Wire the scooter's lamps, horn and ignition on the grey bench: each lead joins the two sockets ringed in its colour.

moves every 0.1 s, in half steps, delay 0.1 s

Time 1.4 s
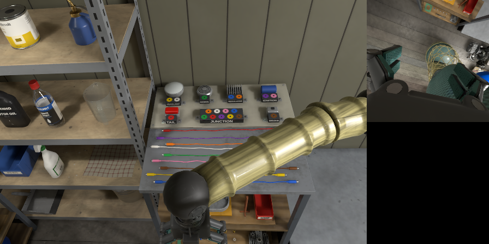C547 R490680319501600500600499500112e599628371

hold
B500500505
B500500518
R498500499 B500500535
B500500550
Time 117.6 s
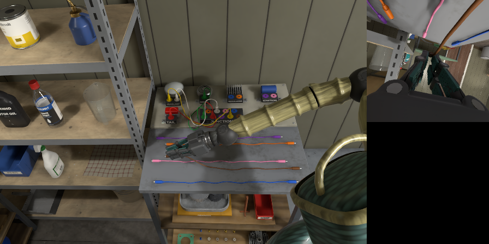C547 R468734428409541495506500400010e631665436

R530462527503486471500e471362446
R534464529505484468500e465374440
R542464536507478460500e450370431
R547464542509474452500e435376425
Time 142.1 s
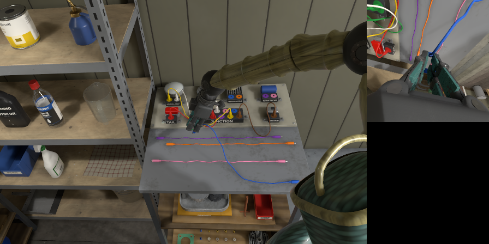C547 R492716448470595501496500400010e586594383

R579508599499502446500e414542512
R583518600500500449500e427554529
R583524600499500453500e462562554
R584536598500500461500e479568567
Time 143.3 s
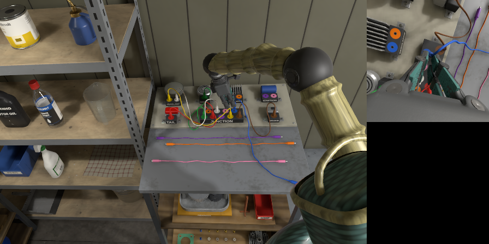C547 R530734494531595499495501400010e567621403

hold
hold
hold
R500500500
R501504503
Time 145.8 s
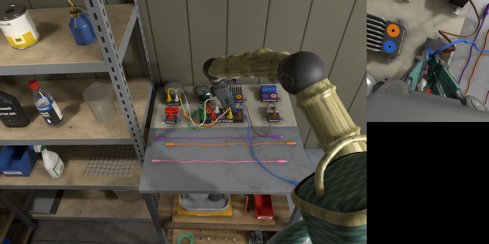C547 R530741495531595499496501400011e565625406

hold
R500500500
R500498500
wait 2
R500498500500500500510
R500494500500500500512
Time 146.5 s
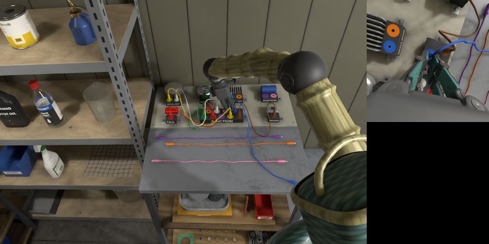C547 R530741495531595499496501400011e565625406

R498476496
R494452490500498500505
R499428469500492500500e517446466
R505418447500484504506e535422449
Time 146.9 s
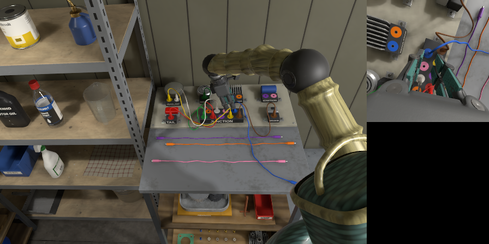C547 R529734494531595500497501400028e565622403

R517428431498466511500e561408443
R521450424497446517505e589410448
R525468426495438520500e610424462
R527478430492436518506e623446479
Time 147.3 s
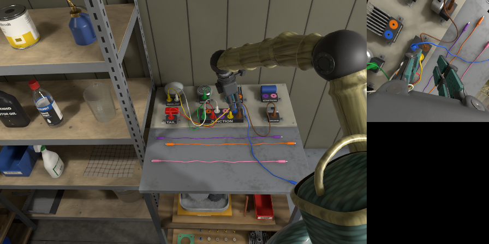C547 R533720479521597507527501404039e578603392

R529484434489436519500e636466496
R532488438485434521500e647486510
R534490441482434519500e649506522
R536492442478436517500e643526533
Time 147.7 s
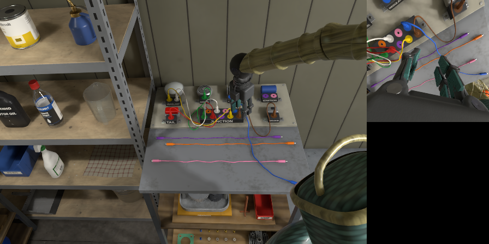C547 R540716464503600505570501428046e606595389

R537496445475436515500e633542538
R538500448471436513500e616554543
R539502449469436510500e594560546
R538504451466436506500e570562546
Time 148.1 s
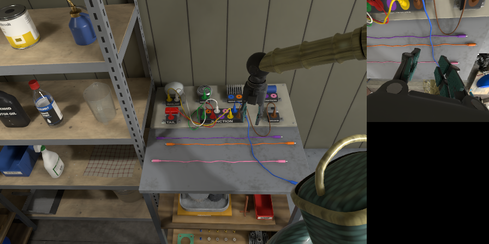C547 R548716452495599485595500469046e635602396

R537506452463438504500e544560547
R536508454462438498500e518556548
R533512455460438493500e496552546
R532514454459440490500e475546546
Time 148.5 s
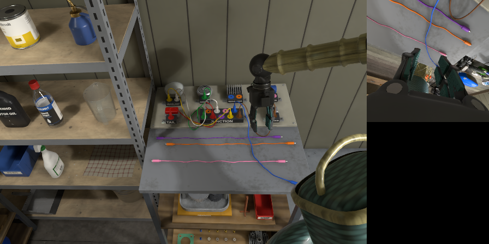C547 R556716441507591460599500516046e646613405

R530516453458442485500e457538542
R528520452459442479500e442534540
R528526449461444472500e430534540
R525530445463446469500e404514525
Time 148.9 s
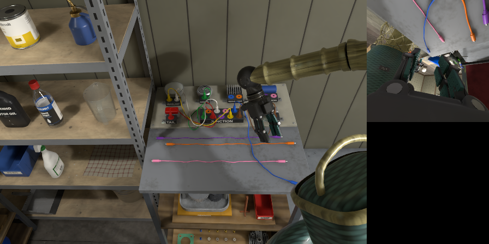C547 R563720431538574445582500557046e638622413

R524536442465448465500e384500513
R524540440469450461500e384508513
R527548437474458462500e375504503
R532558438478466466500e382510500
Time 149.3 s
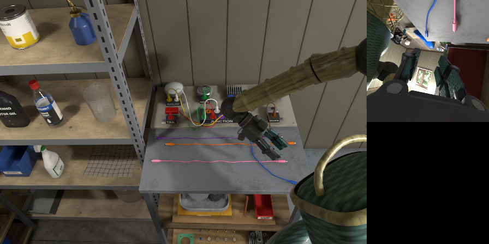C547 R568728418574546451555500583046e617624417

R529560443487478479500e399510494
R527562453494490490500e414496485
R521548473e429490479
R513534486e459498490
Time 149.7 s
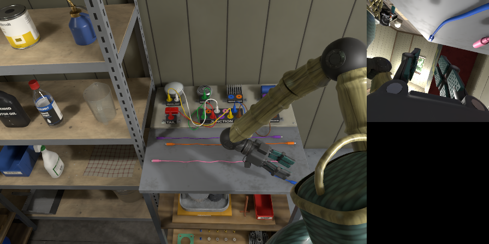C547 R575741407586530459543500590046e595624415

R505518496
hold
R500500500
hold
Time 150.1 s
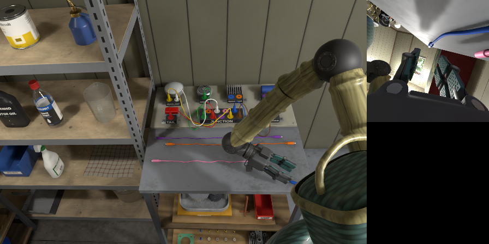C547 R576744406586531459543500590046e589624414

R501500498500500500476
R507504495
R515508490
R515510490
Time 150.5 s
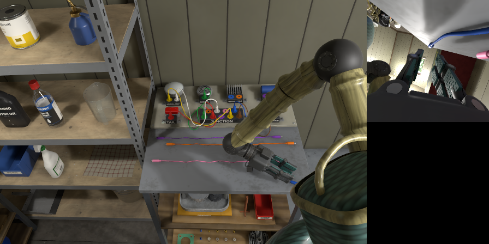C547 R577744405586531459543500590022e590624414

R512512491
R509516493
R505518496
R504516498
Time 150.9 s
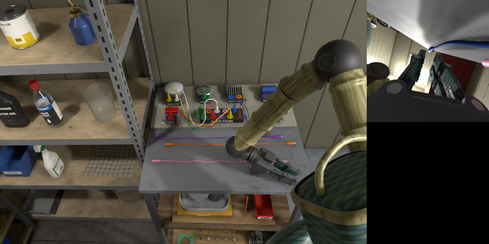C547 R580748403586531459543500590022e590625415

R504512498
R503508499
R500506500
hold
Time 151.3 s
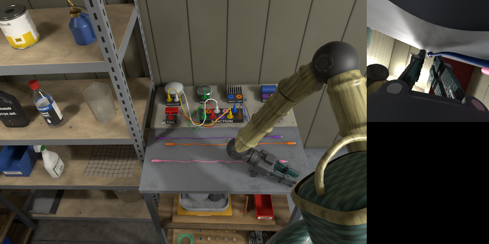C547 R581750403586531459543500590022e589627416

hold
R500502500500500500478
hold
hold
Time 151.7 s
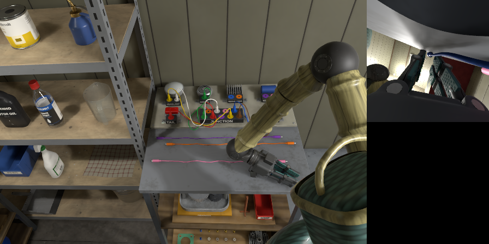C547 R581750403586530459543499590017e589627416

hold
hold
hold
R496480502
R493454512e519470483
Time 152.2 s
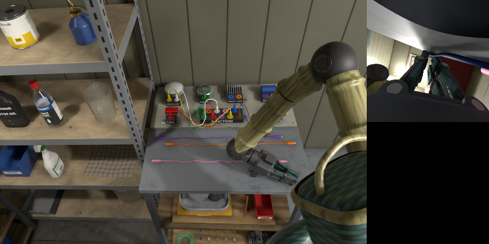C547 R581750403586530459543500590010e589627416

R491428534503502506500e541450473
R493414556508504514500e561440466
R494416578515510525500e586438464
R496424590521514535500e604446466
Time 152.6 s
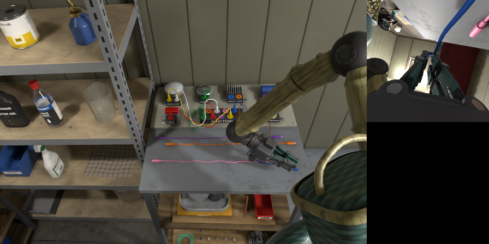C547 R579734413582539458546499589010e597617411

R496438595524516542500e608460470
R494450598528518544500e603472474
R489460598530522543500e594484478
R485468598533524543500e586492481
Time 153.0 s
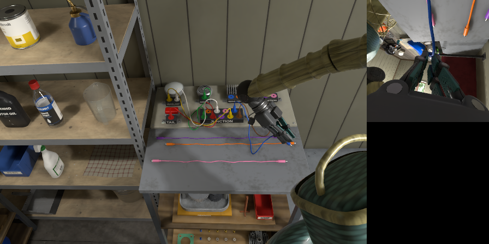C547 R577721434559570459558500582010e620608404

R481476600537526540500e575498486
R475482601540528539500e564500489
R468490602541530538500e549502492
R462494601543532534500e534504494
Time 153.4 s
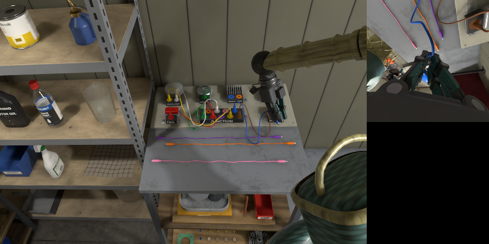C547 R573716456527592472573499568010e637607401

R456500599541534529500e513502498
R450506601540534526500e492500502
R443512601541536521500e468498507
R437516600541536517500e446498510
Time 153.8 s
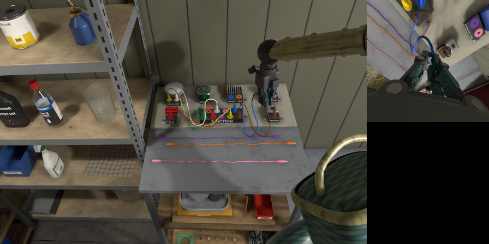C547 R563716478503600498588498547010e639608401

R431524599539536513500e422500515
R427532597533534510500
R425540593528530507500
R430548584521524503500
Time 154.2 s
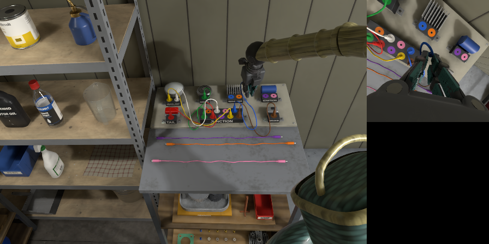C547 R549721500497597523598498522010e624609405

R441558565513514501500
R455560545e447550536
R476550525
R490536508
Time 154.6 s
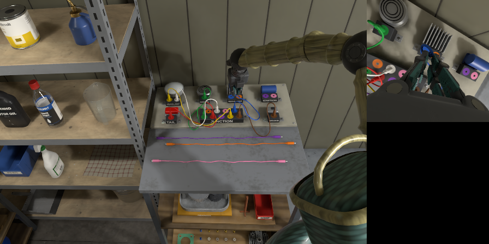C547 R538732513499595531599497513010e606618412

R494520499
hold
hold
hold
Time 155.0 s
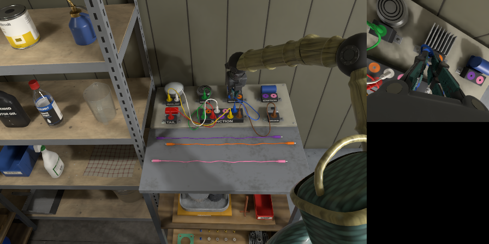C547 R537736513498595531599497513010e603620414

hold
R496504500
R494508499
R494510499
R496508500
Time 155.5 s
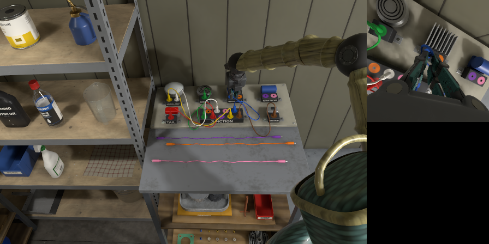C547 R536737513498595531599497513010e603621414

R497508501
R500510500
R500512500
R500512500
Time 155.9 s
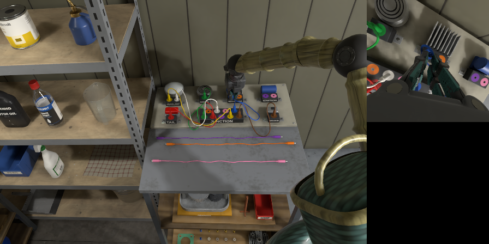C547 R535739513498595531599498513010e602622415

R498514499
R500516500
R500520500
R500524500
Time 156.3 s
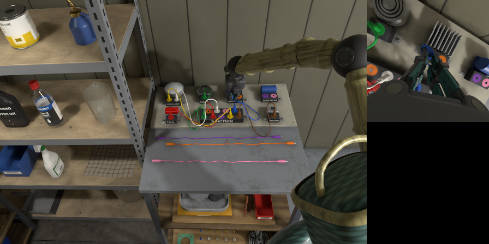C547 R535740513498595532599498513010e601622415

R500526500
R500530500
R500528500
R499502502498500499500
